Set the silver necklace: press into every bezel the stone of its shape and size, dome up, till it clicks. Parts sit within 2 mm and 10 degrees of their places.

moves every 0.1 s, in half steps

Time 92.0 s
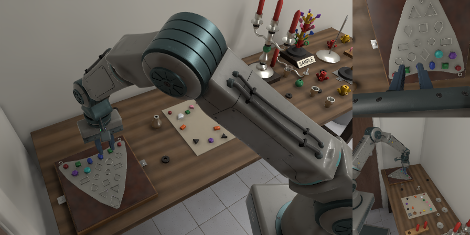C546 R453670380500600500412500453024e504557332

R591480563500506500500
R591482563500506500500
R592486564501506498500
R592490561501506498500
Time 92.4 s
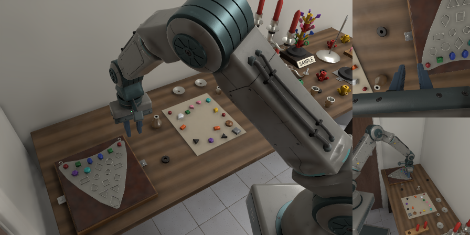C546 R473666393500600500410500457024e513550339

R592494561500508500500
R592496564500508500500
R592502564500506500500
R591508563500506500500
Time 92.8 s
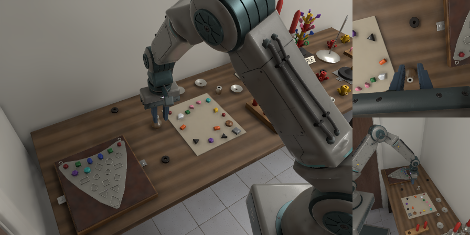C546 R493665407499600500408499462024e521547347

R591512563500508500500
R590516563500508497500
R590520563500506497500
R589522562500506500500
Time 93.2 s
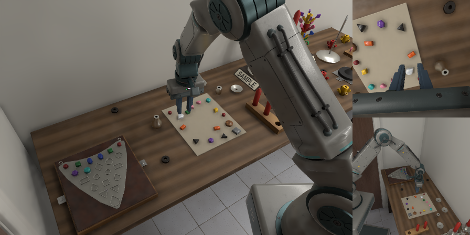C546 R513668420500600500406500467024e528549358

R589526562502506501500
R588526563502506501500
R583530560500506500500
R578530553500506500500
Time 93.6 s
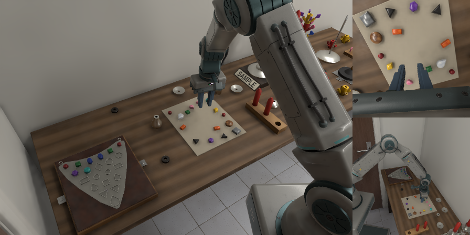C546 R532674434499600500404499471024e536554370

R564532542
R548532533
R526532519501500498500
R509526508
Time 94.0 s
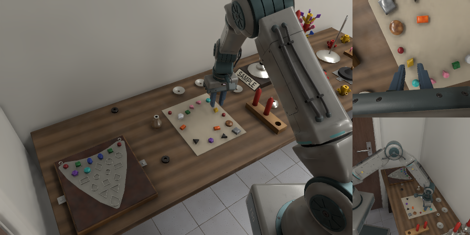C546 R543681441500600500404500472024e541560378

R502514501
hold
hold
hold
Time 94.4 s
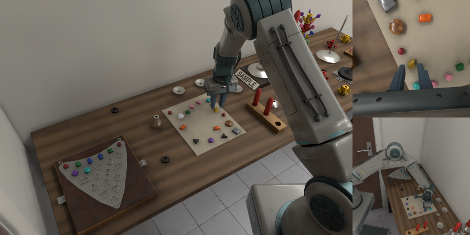C546 R543683441500600500404500472024e541561379

R498506499
R498512499
R498516499
R500514500
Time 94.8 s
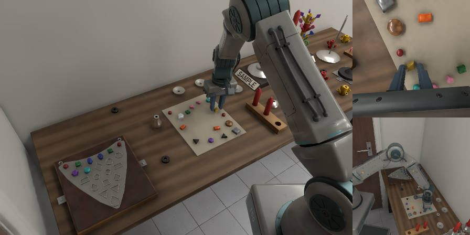C546 R543686441500600500404500472024e541562380

R500512500
R500508500
hold
hold
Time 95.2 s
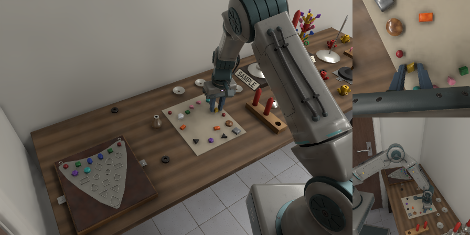C546 R543687441500600500404500472024e541563381

R500500500500500500476
hold
hold
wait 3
R500486500
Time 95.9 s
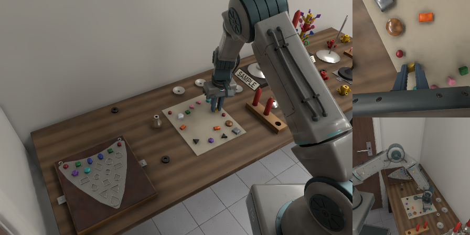C546 R543687441500600500404500472015e541563381

R498474499
R488462490
R472458480500498500500
R449460464500492500500
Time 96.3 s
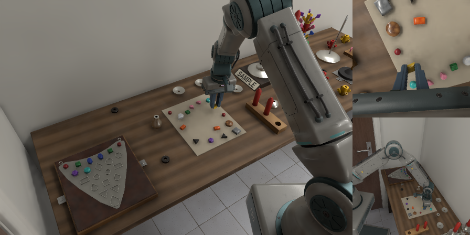C546 R540680439500600500404500472015e540558376

R432464450500488500500
R422466444498482499500
R419468442498478499500
R417472440500476500500
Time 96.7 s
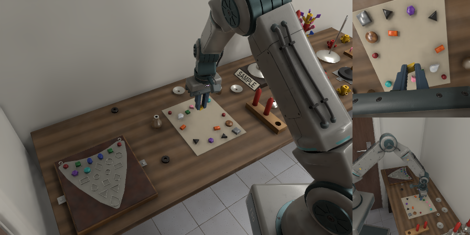C546 R524673428500600500408500460015e533551366

R415476439500476500500
R415478439500476500500
R415480439499474502500
R414484438499474502500
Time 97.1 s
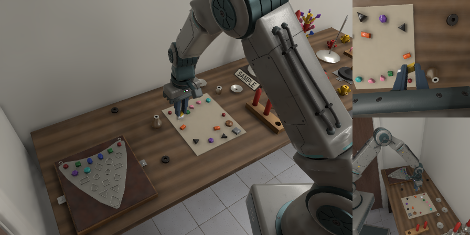C546 R505668415500600500417500444015e528547356

R414488438500476500500
R414494438500476500500
R414496438500476500500e465506461
R413502439500476500500e463510463
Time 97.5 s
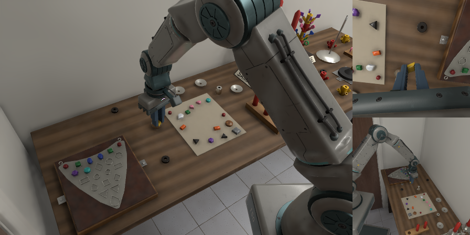C546 R487666401500600500429500430015e521547347

R411506438500474500500e464514468
R414510438499474502500e464518471
R415512439499476502500e465522474
R414516441500476500500
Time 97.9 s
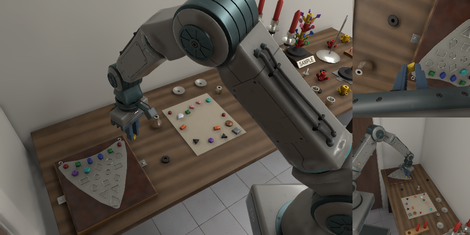C546 R467668388500600500444500417015e513551340

R416518442500476500500
R420522443499482502500
R428522449500486503500
R442524458502492501500
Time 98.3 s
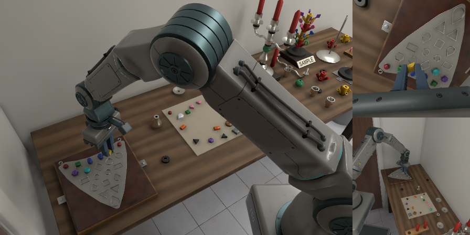C546 R450672376500600500456500410015e505558335

R457526468500496500500
R474526481
R489522494
R498512499
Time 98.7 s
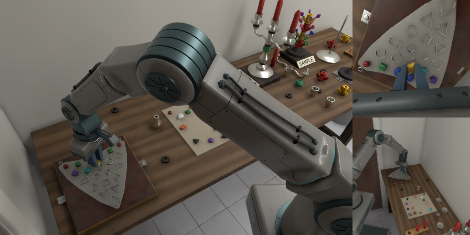C546 R444678371500600500458500409015e501563334

R500504500
hold
hold
R502504501
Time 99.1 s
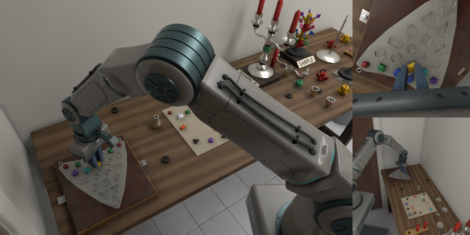C546 R444678371500600500458500409015e500563334

R502510501
R500514500
R500514500
R500512500
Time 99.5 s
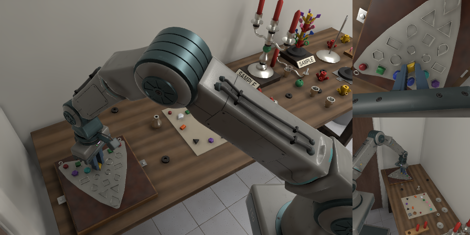C546 R444681372500600500458500409015e500565334

R500510500
R500506500
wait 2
R500504500500498500510
R500504500500498500506
